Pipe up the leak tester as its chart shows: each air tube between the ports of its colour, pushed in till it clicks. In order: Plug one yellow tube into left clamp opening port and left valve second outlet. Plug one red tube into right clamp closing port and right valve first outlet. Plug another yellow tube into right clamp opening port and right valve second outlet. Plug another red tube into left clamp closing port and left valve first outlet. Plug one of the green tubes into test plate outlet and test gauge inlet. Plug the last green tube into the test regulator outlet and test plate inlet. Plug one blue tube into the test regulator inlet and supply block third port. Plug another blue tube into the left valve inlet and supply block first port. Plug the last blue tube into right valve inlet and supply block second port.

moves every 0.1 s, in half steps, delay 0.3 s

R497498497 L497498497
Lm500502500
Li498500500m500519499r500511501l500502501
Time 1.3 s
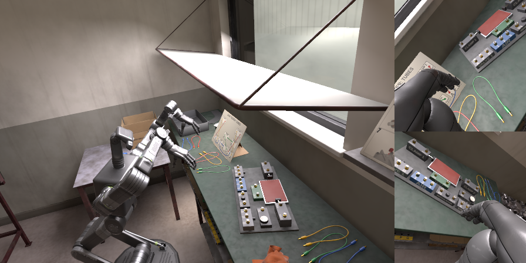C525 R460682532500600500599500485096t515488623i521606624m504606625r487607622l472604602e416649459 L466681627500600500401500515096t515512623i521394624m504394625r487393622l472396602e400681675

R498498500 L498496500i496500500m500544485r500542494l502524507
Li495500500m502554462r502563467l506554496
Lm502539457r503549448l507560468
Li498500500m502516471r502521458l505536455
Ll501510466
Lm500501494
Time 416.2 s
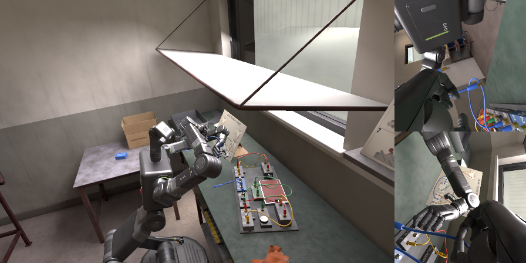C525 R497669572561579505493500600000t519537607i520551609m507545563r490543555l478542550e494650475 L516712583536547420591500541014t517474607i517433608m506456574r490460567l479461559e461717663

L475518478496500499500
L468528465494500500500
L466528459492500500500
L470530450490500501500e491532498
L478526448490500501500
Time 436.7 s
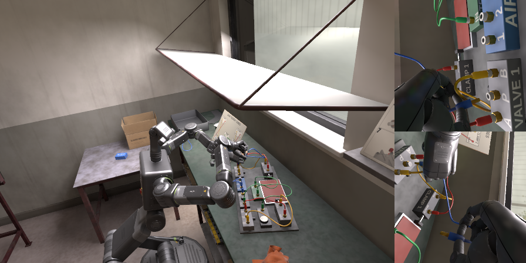C525 R550693554571568484522500598001t518535606i521557609m507545562r490544555l478542551e506682465 L545730599550568554426500568000t518465606i519444608m507455563r490457556l478458550e466690659

L498504499
L498512499
L498516499
L499514498
hold
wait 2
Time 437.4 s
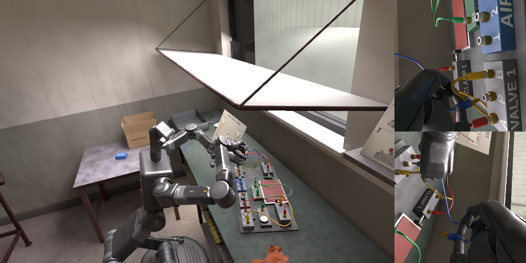C525 R550693554571568484522500598001t518535606i521557609m507545562r490544555l478542551e506682465 L545732599550568554426500568000t518465606i519444608m507455563r490457556l478458550e467692659

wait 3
L499502502
L499506502
L499510502
L498510501
L495506497
L491502496
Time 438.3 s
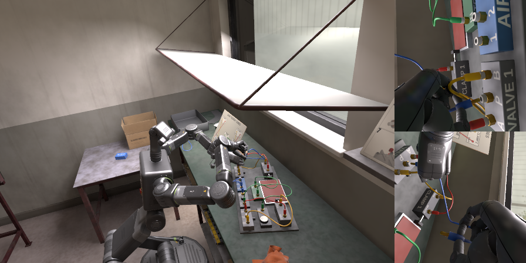C525 R550693554571568484522500598001t518535606i521557609m507545562r490544555l478542551e506682465 L545734599550568554426500568000t518465606i519444608m507455563r490457556l478458550e467693659

L488502493
L488502493
L485504492
L485506492
hold
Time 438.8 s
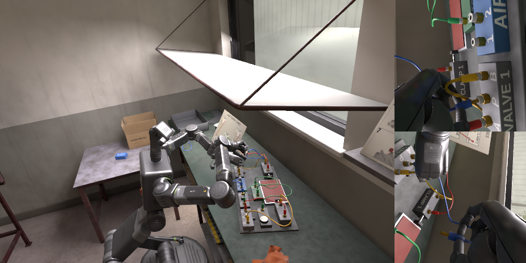C525 R550693554571568484522500598002t518535606i521557609m507545562r490544555l478542551e506682465 L544734598550568554426501568000t518465606i518444608m507455563r490457556l478458550e467693659

hold
hold
L491502498
Rt503510495 L489502497
L489508497
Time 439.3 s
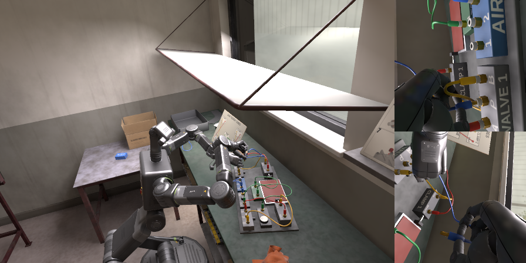C525 R550693554571568484522500598002t518535606i521557609m507545562r490544555l478542551e506682465 L543735597550568554426501568000t517465606i518443609m507455563r490457556l478458550e467693658

L489516499i505522484
L490524501
L490528501
L490532503e501510502
L490536503
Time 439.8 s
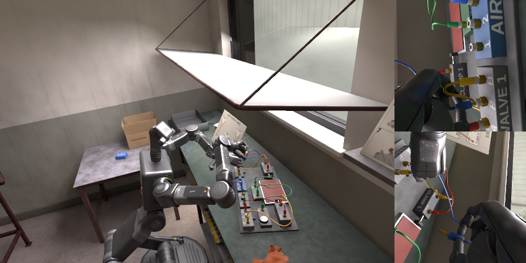C525 R550693554571568484522500598002t519535606i521557609m507545562r490544555l478542551e506682465 L542736597550568554426501568000t518464606i518443609m507455563r490457556l478458550e467694658

L493534504
L494524502
L494524502
hold
hold
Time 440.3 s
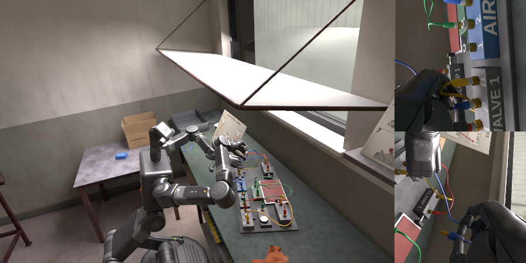C525 R550693554571568484522500598002t519535606i521557609m507545562r490544555l478542551e506682465 L542738597551568553426502568000t516464606i518442609m507455563r490457556l478458550e467695659

hold
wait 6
L496512501
L496502501
L498498501
L498496501
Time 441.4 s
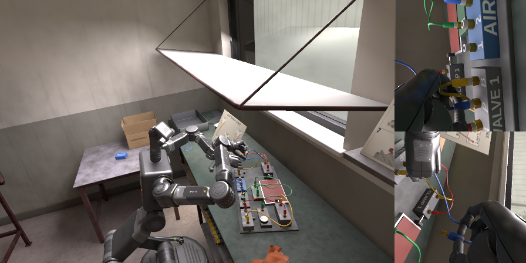C525 R550693554571568484522500598002t519535606i521557609m507545562r490544555l478542551e507682465 L542738596550568553426502568000t515464606i518443609m507455563r490457556l478458550e467695658

hold
L496500501
Lt503485491i504516489m500501503r500501502l501501502
Lt502498498i501502496m500501506r500501504l501501503
Lt501507500i499491498m500502508r500502508l501502507
Lt501509501i499490499m500501508r500501506l500501504
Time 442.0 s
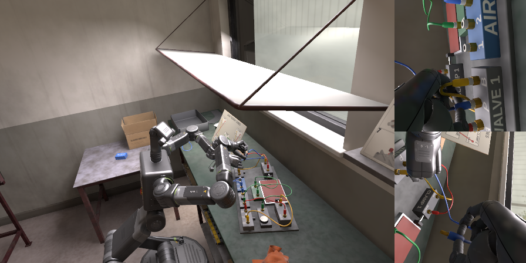C525 R550693554571568484522500598002t519535606i521557609m507545562r490544555l478542551e506682465 L542738597550568554427500568000t516464606i518443609m507455563r490458556l478458551e468695658

Lt500510502i499490500m499499508
Lt500504500i499494500r500500504l500500502
Lm499498505r500500505
Lr500500505
Ll500500501
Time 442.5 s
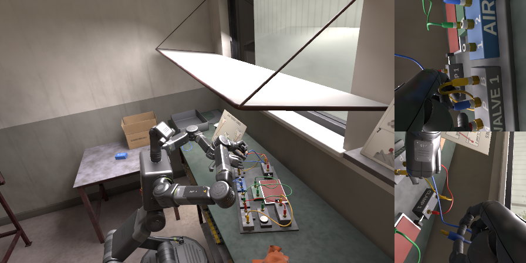C525 R550693554571568484522500598002t520535606i521557609m507545562r490544555l478542551e506682465 L542738597550568554426500568015t517474607i517431607m506457574r490460564l478460557e467695658

Li500501500m500499502
Ll500501501
Li500502500m500499501
Li500502500r500500499
Li500502500m500500501l501500500
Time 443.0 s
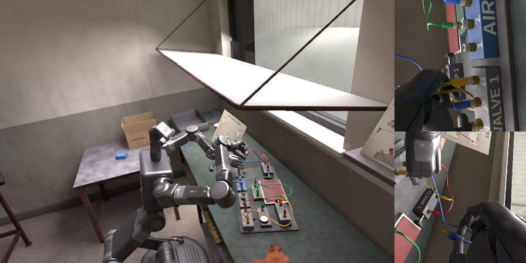C525 R550693554571568484522500598002t520535606i521557609m507545562r490544555l478542551e506682465 L542738597550568554426500568015t517474606i517431607m506456575r490460568l478461559e467695658

Li500502500m500500501r500500499
Lr500500499
L498498501i500502500m500500501
L494484502m500499500
L486466504
L479442506
R496500499 L471424508e482454511
R493512498 L463404508e476444513
R493530496 L459392517i500499500m500501500e466438520
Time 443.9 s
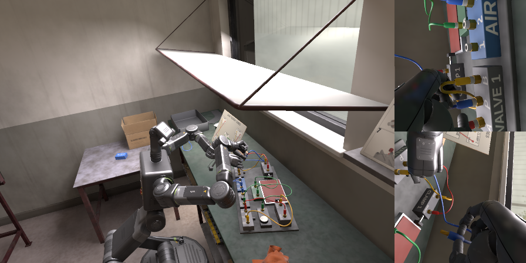C525 R551693554571568484522500598002t520535606i521557609m507545562r490544555l478542551e506682465 L541734597550568554426500568014t517474606i517433608m506456575r490460567l479461559e466692659

R496552501497502503500 L463398541498500501500
R500566515496506507500 L476414571493504504500
R491576544495506505500 L492442600482510509500
R481580567e526522557 L505464617470516512500
R474580571501498498500 L508478614466516513500
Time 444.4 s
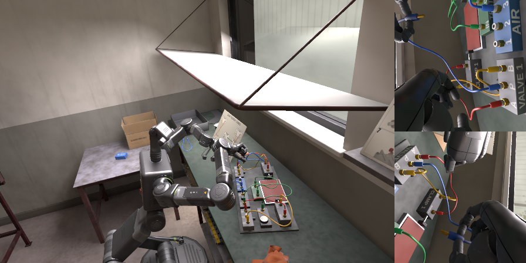C525 R550701553570569483523502597002t520535606i521557609m507545562r490544555l478542551e507686465 L532711603550568553427501568014t517474606i517433608m506457575r490460567l479461559e456680667

R476576556505496495500 L508470606467512515500
R480570534505496495500 L508454597468504519500
R488560518 L506436592471494522500
R496548507 L502416582478476525500
R497532503502500499500 L495408568486460525500e517442477
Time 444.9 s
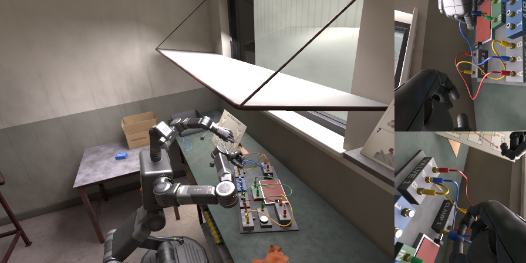C525 R546718567570569482524502597002t520535606i521557609m507545562r490544555l478542551e512692474 L533704626547583531434509574014t517474606i517433608m506457575r490460567l479461559e439685679

L493408550496450522500e524426467
R497504497e500500500 L489416536503444518500
L483432527508442514500
L474442528511440510500
L462466527510440508500
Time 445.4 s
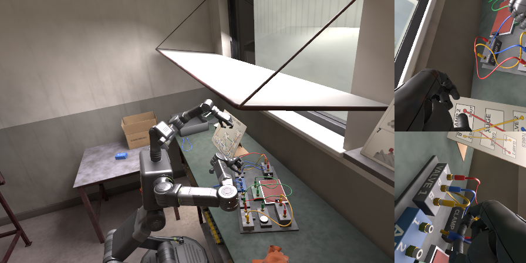C525 R545729570571569483523500597002t520535606i521557609m507545562r490544555l478542551e513699476 L532683647522595524415506552014t517474606i517433608m506457575r490460567l479461559e440673675

L453482525512440505500
L446498523511442503500
L439510521513442501500
L435524520510442499500
L430534517510446497500
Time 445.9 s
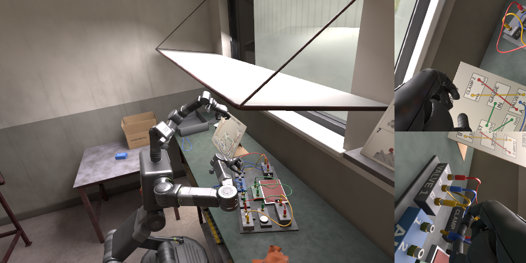C525 R545730570571569483523500597002t520535606i521557609m507545562r490544555l478542551e513698476 L523674655499593536400497504014t517474606i517433608m506457575r490460567l479461559e438664671

L424544516508460498500
L423548515504478499500
L430546511502490501500e450526530
L442540507
L457528503
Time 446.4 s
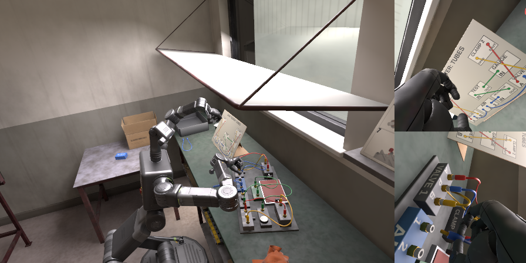C525 R545729570571569483523500597002t520535606i521557609m507545562r490544555l478542551e513698476 L508680659485591539407500464014t517474606i517433608m506457575r490460567l479461559e433665674

L471518502
L487508499
L495502497
hold
hold
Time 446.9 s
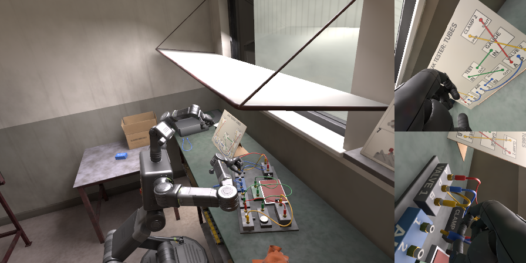C525 R545729570571569483523500597002t520535606i521557609m507545562r490544555l478542551e513698476 L495690662483590540408500460014t517474606i517433608m506457575r490460567l479461559e423671680

hold
hold
hold
R499498496
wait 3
R500504500498500494500
R500512500499500488500
R498516501498500486500 L499498496
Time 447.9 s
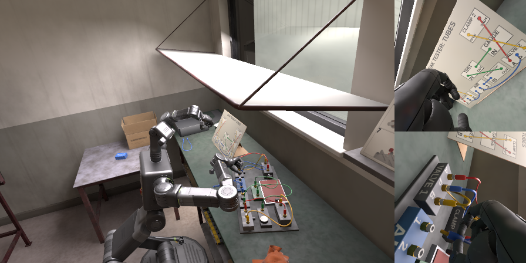C525 R545729570571569483523500597002t520535606i521557609m507545562r490544555l478542551e513698476 L494690662483590539408500460014t517474606i517433608m506457575r490460567l479461559e423671680

R498514501498500486500
hold
R498500499501500496500t499511494
Rt499512494i500488493
Rt499511494i500489493
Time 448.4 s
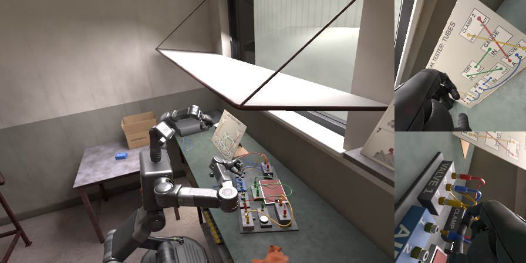C525 R545732570577561483523499597002t520535606i521557609m507545562r490544555l478542551e513701477 L495690661483590539408500460014t517474606i517433608m506457575r490460567l479461559e423671680

hold
hold
hold
R499504498
R501508498
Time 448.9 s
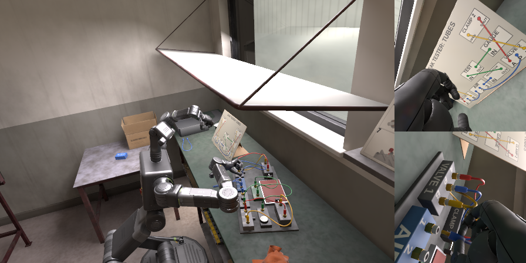C525 R545732570577561483523499597001t517535606i519557609m507545562r490544555l478542551e513701477 L495690661483590539408500460014t517474606i517433608m506457575r490460567l479461559e423671680

R501512498
R499508498
R493506498t502512494i503488492
R487504497t502514493i503485491r500499500
R483504498t503516491i504484489
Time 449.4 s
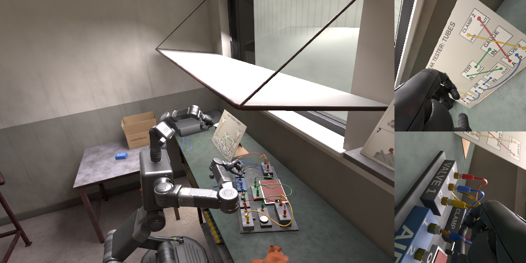C525 R546734570578561483523499597001t517535606i518557609m507545562r490544555l478542551e513702477 L495690661483590539408500460014t517474606i517433608m506457575r490460567l479461559e423671680

R483504498t503518490i504482488
R483506498t504520488i505480486
R485506498t504522486i505478484
R487504499t504519488i505480485
Rt504521486i505478483
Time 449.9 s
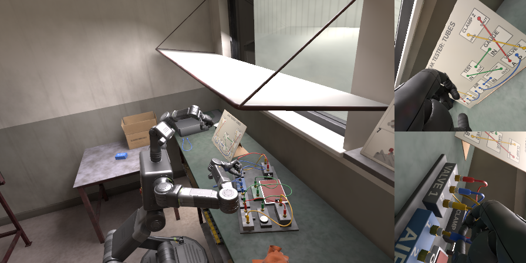C525 R543734570578561483523499597000t516536606i518557609m507545562r490543556l478542551e513703477 L495690662483590539408500460014t517474606i517433608m506457575r490460567l479461559e423671680

hold
hold
R491502498
hold
R491508498
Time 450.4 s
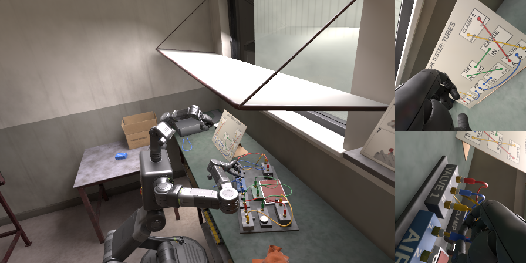C525 R542735570578560483523498597000t516536606i518557609m507545562r490543556l478542551e513703478 L495690661483590539408500460014t517474606i517433608m506457575r490460567l479461559e423671680

R493516498
R493524496
R495528495e499510498
R495532495
R497534495
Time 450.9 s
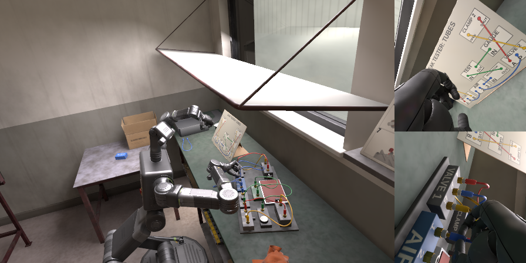C525 R542736570578560483523498597000t516536606i518558609m507545562r490543556l478542551e513704478 L494690662483590539408500460014t517474606i517433608m506457575r490460567l479461559e423671680

R498526494
R499524496
R501522496
hold
hold
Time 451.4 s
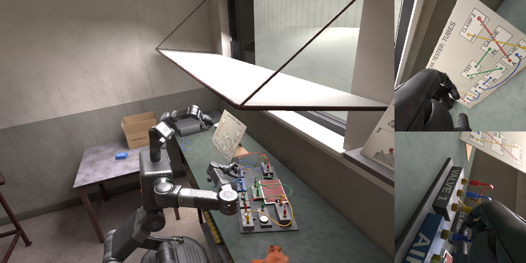C525 R541739570578560483523497597000t514536605i518558609m507545562r490543556l478542551e513706478 L494690661483590539408500460014t517474606i517433608m506457575r490460567l479461559e423671680

R499510496
R499502496
R499498498
R499496498
hold
R499500496t504516491i503482488
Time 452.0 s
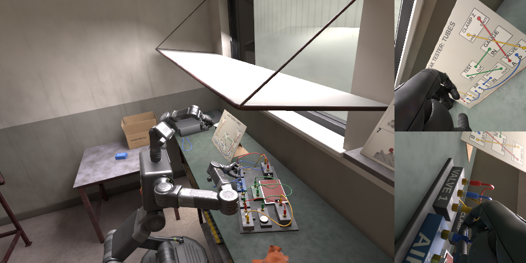C525 R541739570578561483523498597000t514536606i518558609m507545562r490543556l478542551e513705478 L495690662483590539408500460014t517474606i517433608m506457575r490460567l479461559e423671680

Rt501506497i501493496
Rt500499500i499500500
Rt500498500i500501500
Rt500497500i500502500
R499500498t500497501i500502500
Rt500495500i499507499m500499502r500499502l500499501
Rt501493500i499510498m500499506
